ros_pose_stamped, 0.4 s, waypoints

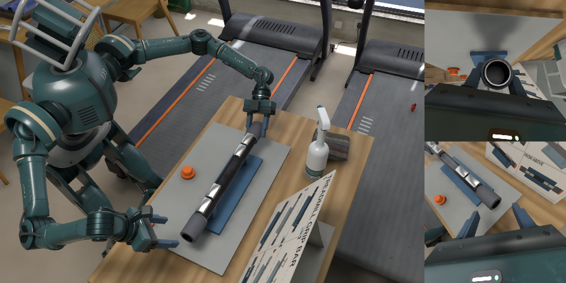R 575 -277 167, 41 58 -71, 82 -58 0, 72. L 603 241 86, 19 -73 -66, 96 0 27, 51. Base. Camera 997 -666 1082, -38 58 -72, 87 48 -7
right_pose: {position: {x: 0.5752, y: -0.2767, z: 0.1667}, orientation: {x: -0.820, y: -0.425, z: -0.341, w: 0.176}}
right_gripper: {position: 0.0721}
left_pose: {position: {x: 0.6029, y: 0.2412, z: 0.0856}, orientation: {x: 0.680, y: 0.606, z: -0.190, w: 0.367}}
left_gripper: {position: 0.0510}
base: {forward: 0.0000, left: 0.0000, turn_left: 0.000}

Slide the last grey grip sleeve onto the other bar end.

right_pose: {position: {x: 0.5746, y: -0.2771, z: 0.1661}, orientation: {x: -0.820, y: -0.425, z: -0.341, w: 0.176}}
left_pose: {position: {x: 0.6033, y: 0.2386, z: 0.0873}, orientation: {x: 0.680, y: 0.606, z: -0.192, w: 0.366}}
left_gripper: {position: 0.0720}
base: {forward: 0.0001, left: -0.0001, turn_left: 0.000}
